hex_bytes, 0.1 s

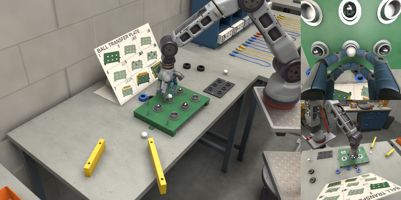R 86 824 1203, 1 100 0, -63 0 -78, 22, tips 18 -18 147, 18 20 147, -18 6 143, -18 -7 143. Base. Camera 892, 1 58 81, 100 -1 0

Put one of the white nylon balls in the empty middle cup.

800800800800800800D2C800800800800800800800800800800800800800800800
